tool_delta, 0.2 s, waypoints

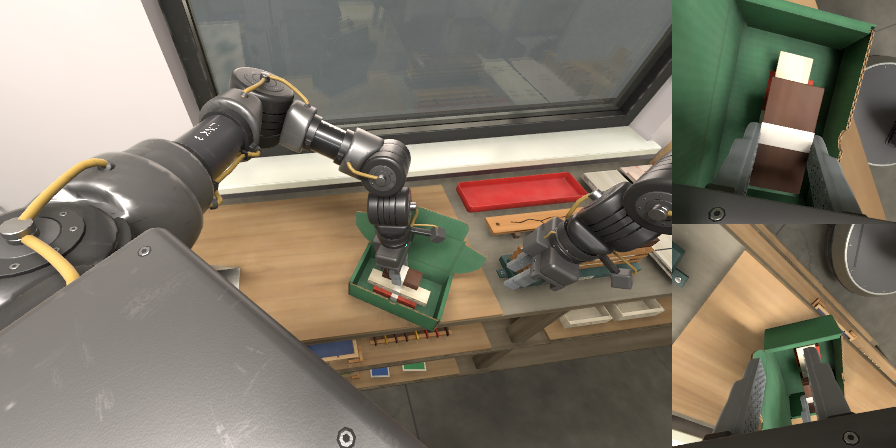R 339 529 295, -24 97 11, -44 0 -90, 34. L 146 634 361, 23 97 -11, -43 0 -90, 39. Base. Head 38 52. Camera 743, 0 78 62, 100 0 0

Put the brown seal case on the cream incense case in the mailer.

R498501500500500500500 L499500502500501500461 B500500500
